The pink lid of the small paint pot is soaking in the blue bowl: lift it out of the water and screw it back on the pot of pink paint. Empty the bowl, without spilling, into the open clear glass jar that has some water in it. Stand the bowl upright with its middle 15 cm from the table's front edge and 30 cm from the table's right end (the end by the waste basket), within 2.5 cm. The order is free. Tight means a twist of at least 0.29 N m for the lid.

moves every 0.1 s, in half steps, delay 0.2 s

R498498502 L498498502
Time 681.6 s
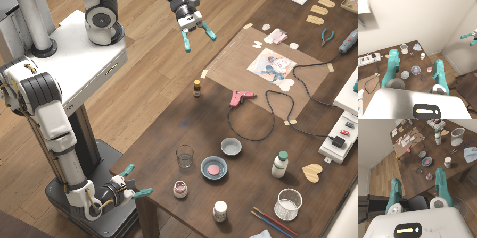C554 R463793410563544564561522424072e407714428 L508755504541538417409516462072e427684544

hold
L502496498496496504500
L509496493487490511500
L517494485480486522500
L526492480471480532500
L532488474463474539500
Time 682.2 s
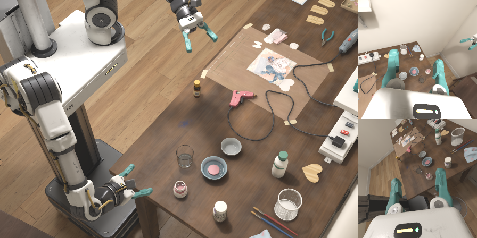C554 R463793410563544564561523424072e407714428 L510755503543536417410509458072e427684544

L538488471452468548500
L543488467443464558500
L547492466434460567500
L553494464424458576500
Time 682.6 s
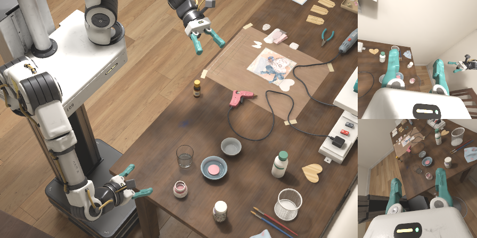C554 R463793410563544564561523424072e407714428 L517753497549526417422470445072e433685544

L555498464413456585500e558512503
L557504464402452595500e560516505
L555512470394452602500e560520505
L550524472383450607500e564524499
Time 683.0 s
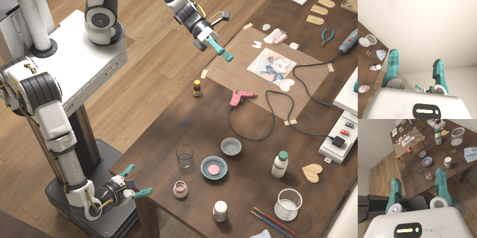C554 R463793410563544564561523424072e407714428 L530752488564511424480407469072e447687544

L546536474375448612500e566528499
L538550475366446616500e566534499
L526564476360440619500e566538501
L512576475356436619500e564542501
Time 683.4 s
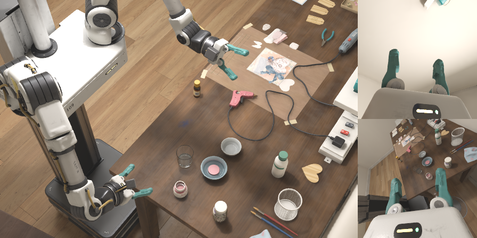C554 R463793410563544564561523424072e407714428 L539759482581510442546429553072e459693544

L494586473354430619500
L480592468352422617500
L471586464357412613500
L475574464362404601500e556558496
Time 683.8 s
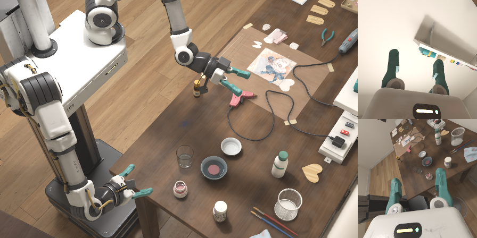C554 R463793410563544564561523424072e407714428 L541774477587529461529532590072e469699545

L486562469368392590500e555564492
L500554480382382577500
L503556490394374572500
L496560498408374567500
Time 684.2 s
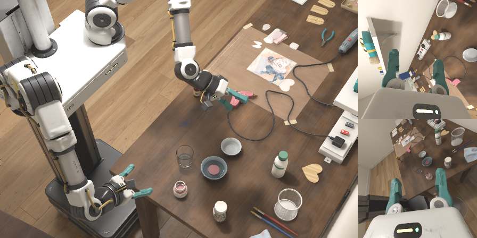C554 R463793410563544564561523424072e407714428 L537788470578558478444581515072e480711545

L482564501423376564500
L470564500439382561500e531580488
R498498502 L460560499451388558500e525576488
L456554499464400553500e519568487
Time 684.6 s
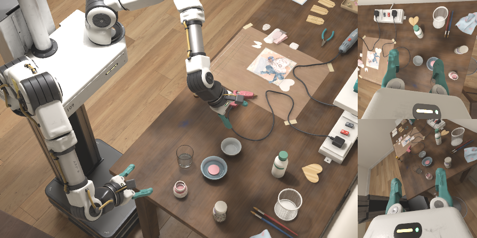C554 R463793410563544564561523424072e407714428 L536801469556583495447531421072e489726543

L454546496474410550500e513560487
L454538496482424547500e509552489
L458528495489436539500e505542488
L466520495491450531500e505536490
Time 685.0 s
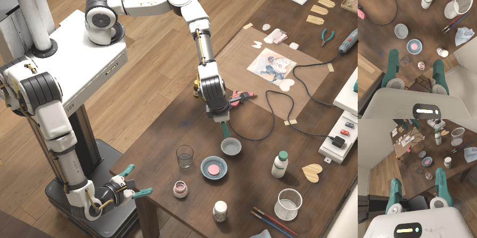C554 R463793410563544564561523424072e407714428 L527812468522597501506500400072e493739541

L474512496496464524500
L484508501499478514500
L492502501500490506500
hold
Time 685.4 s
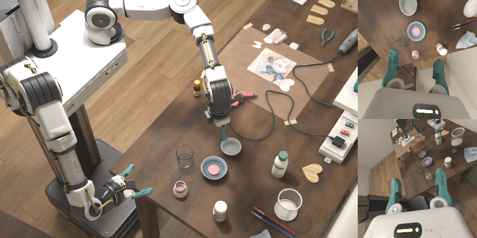C554 R463793410563544564561523424072e407714428 L521816467501600500539500408072e494747539

hold
L498498502
hold
hold
L496496502
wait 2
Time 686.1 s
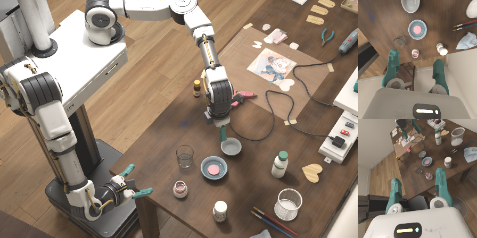C554 R463793410563544564561523424072e407714428 L521816467500600500540500408072e494747540

hold
R507506511498500498491 L498498502500500500477
R516514521498502496500
R533528539497504492500
R546538552493506487500
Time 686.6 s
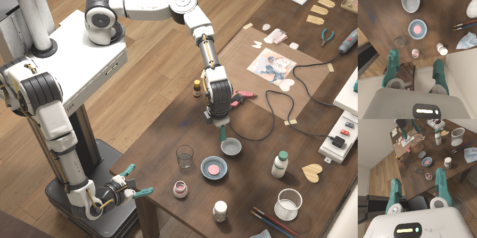C554 R464794411563544564562522424072e407714428 L520816467500600500540500408072e494747540

R553546566491508485500
R552548574491508483500
R548548578491508483500
R544544582493508483500
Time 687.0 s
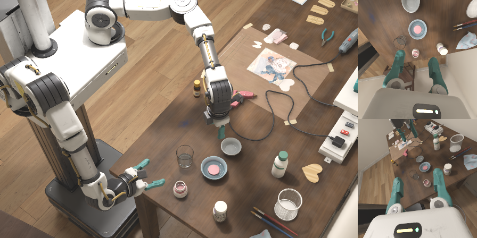C554 R474802422569541559560513421063e411716429 L521816467500600500540500408049e494747540

R538538577493508485500
R529530568493506487500
R518522552495504492500
R509512533496504496500
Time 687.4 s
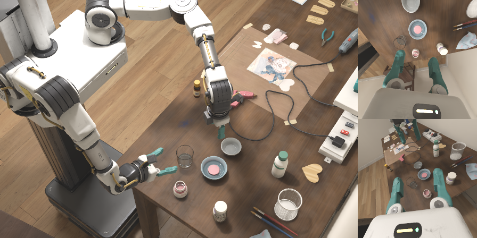C554 R482811437576536554557503418063e415721430 L521816467500600500540500408049e494747540

R505504516
hold
hold
hold
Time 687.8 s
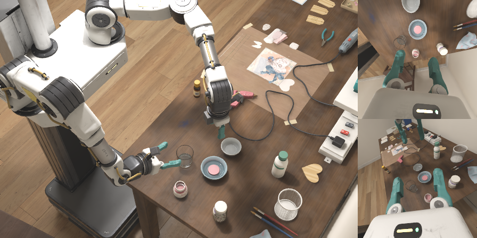C554 R485814443578534552555500417063e418723430 L521816467500600500540500408049e494747540

hold
hold
R496496502 L498498502
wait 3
R498500500 L498500500
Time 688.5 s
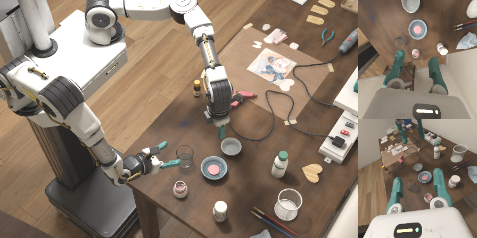C554 R485813443578535552555500417063e417722431 L521816467500600500540500408049e494747540

R498508500e500514498 L498508500e500514498
R498518500e500524498 L498518502e500524498
R498530502e500536500 L498530502e500534500
R498538502e500544500 L498540502e500542498
R498548502e502554498 L498550500e500550498
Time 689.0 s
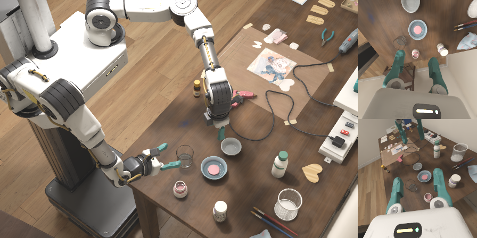C554 R485816443578535552555500417063e417724430 L521819467500600500540500408049e494749540

R498556500e504560496 L498556500e500554496
R498556500e504560496 L498554500e500554496
R498548500e502552498 L498548502e500550498
R498540502e502544500 L498540502e500544500
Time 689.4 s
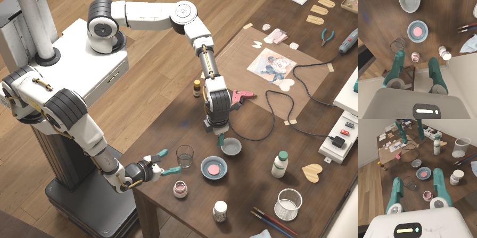C554 R484827443578535552555500417063e418734430 L521829467500600500540500408049e494758540

R496536502e502542500 L498536502e500542498
R498536502e502542500 L498536500e500540498
R498538500e500542500 L498538500e500540498
R498542500e502546500 L498540500e500544498
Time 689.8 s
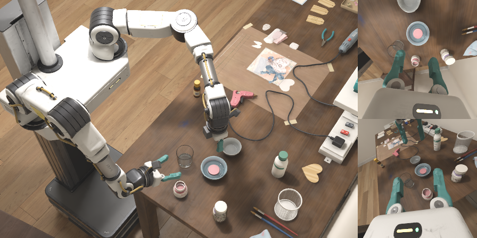C554 R484835443578534552555500417063e418743430 L521838467500600500540500408049e494767540

R498542500e502546500 L498540502e500544498
R498538502e500544500 L498540502e500544498
R498540502e500546500 L498540502e500544498
R498544502e500548500 L498544500e500548498
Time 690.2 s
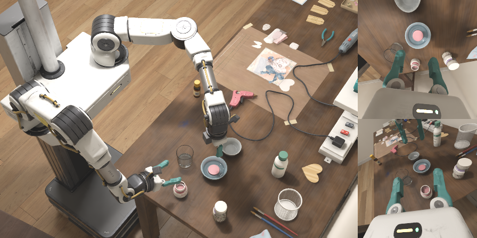C554 R484845443578534552555500417063e418754430 L521847467500600500540500408049e494777540

R498544500e502550500 L498544500e500548498
R498544500e502550498 L498546500e500548498
R498540500e500546500 L498540502e500544498
R498542502e500548500 L498540502e500546498
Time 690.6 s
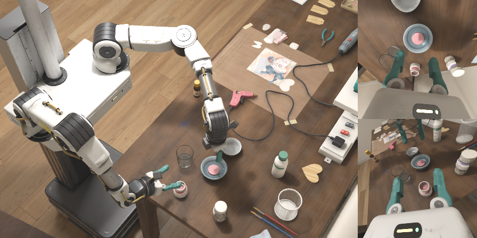C554 R484853443578534552555500417063e418760430 L521855467500600500540500408049e494784540

R498546502e502550500 L498544502e500548498
R498544502e502550500 L498544500e500548498
R498540500e500546500 L498542500e500546498
R498534500e498540502 L498534500e500542500
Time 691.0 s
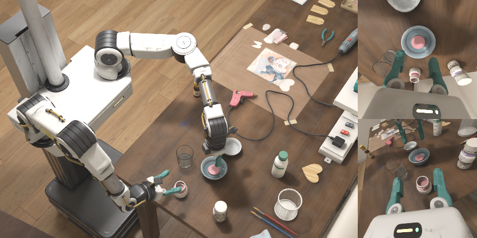C554 R484862443578535552555500417063e418770430 L521864467500600500540500408049e494793540

R498524500e498532502 L498524502e500534500
R498514502e500520502 L498514502
hold
hold
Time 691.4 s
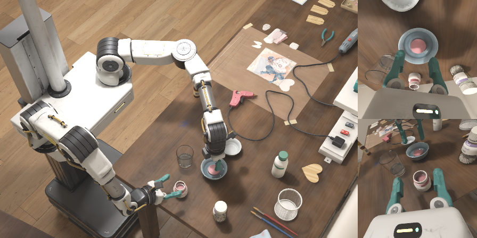C554 R484868443578535552555500417063e417777430 L521871467500600500540500408049e494802540

hold
R500504502 L498506500
R502510502 L500516500
R506518504500500498500 L500530498
R509526507 L500538498
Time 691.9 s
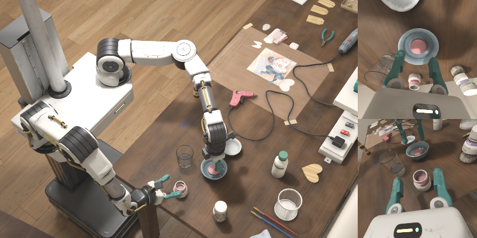C554 R484869443578535552555500417063e417778430 L520872467500600500540500408049e494803540

R511530507 L500540498498500500500
R511532509 L500536500
R509530509 L498530500
R509528509 L498526502
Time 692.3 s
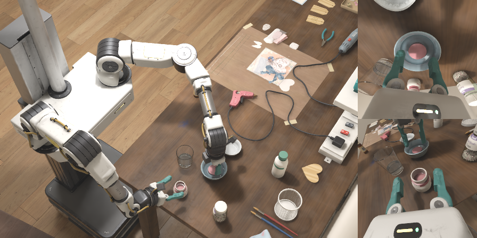C554 R486874444578534552555500417063e420783430 L521879467500600500540500408049e494806538

R509524507 L498520502
R509520507 L498512500500500500495
R507516507 L498504500
R506514504 L498506500500500500492
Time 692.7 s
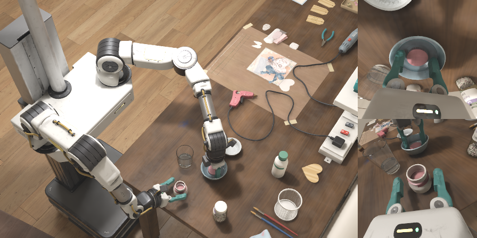C554 R489880446578534552555500417063e422789429 L521884467500600500540500408049e494809538

R506512504
R506510504 L498506500
R504508504
L498508500
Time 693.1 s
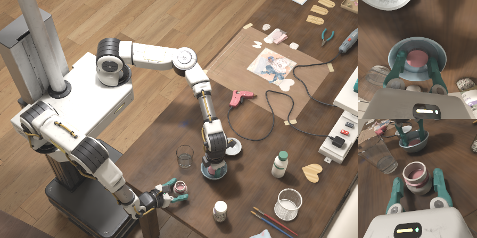C554 R490883447578534552555500417063e423792430 L521885467500600500540500408043e494809537

R500500500
R500500500500500500479 L498508500500500500494
hold
hold
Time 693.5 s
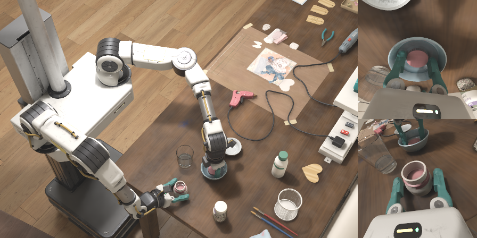C554 R491884447578534552555500417063e424793430 L521885467500600500540500408043e494810537

hold
hold
hold
hold
hold
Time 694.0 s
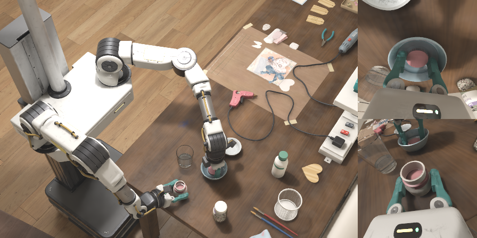C554 R491884447578534552555500417050e424793430 L521885467500600500540500408042e494810537

L498500500
L498492500
L498478500
L498462502
L494454500500498500500
L488452495500492500500
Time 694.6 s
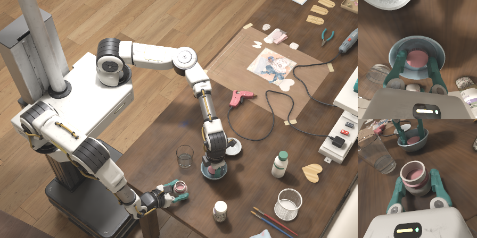C554 R491884447578534552555500417050e424793430 L521882467500600500540500408042e494807538

L469454482500482500500
L450454470500470500500
L439458463500464500500
L437462461500462502500
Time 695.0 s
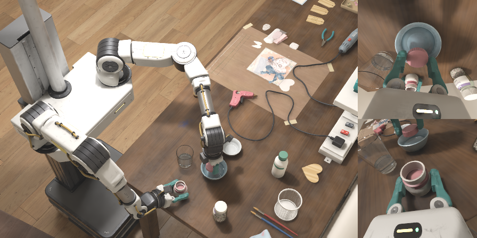C554 R491884447578534552555500417050e424793430 L517874464500600499548499412042e494804538

L435472459500462502500
L437480459500460500500e493492465
L435492461500460500500e493500463
L437500461500462500500
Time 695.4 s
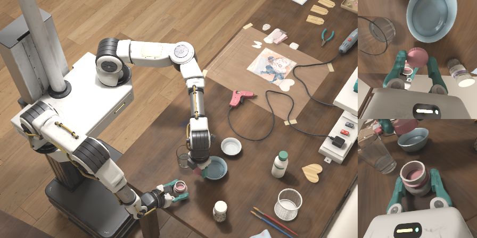C554 R491884447578534552556500417050e424793430 L505867456500600500569500428042e493799534

L443506465500464502500
L450508470500470502500
L464506479500478500500
L477502486500486500500
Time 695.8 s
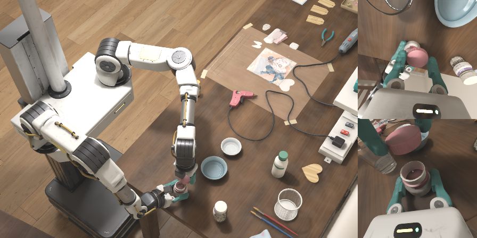C554 R491884447578534552555500417050e424793430 L493868449500600500586500448042e491798527

L489500493
hold
hold
L498498502
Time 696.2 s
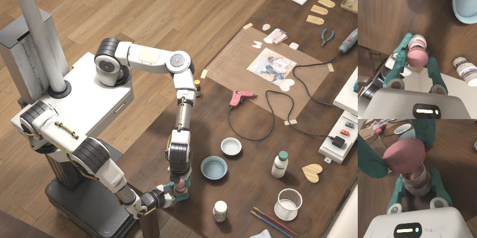C554 R491884447578534552555500417050e424793430 L489868446500600500590500456042e490798523

hold
L498502502
L500510502
L500518500
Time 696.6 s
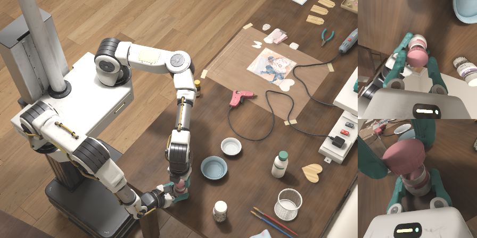C554 R491884447578534552555500417050e424793430 L489868446500600500590500456042e490798523

L498522500
L498520502
L500516502
L500510502
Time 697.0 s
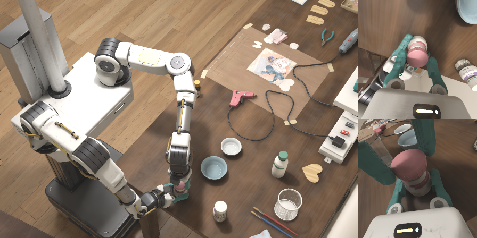C554 R491884447578534552555500417050e424793430 L489872446500600500590501456042e490800522

L498508500
hold
hold
hold
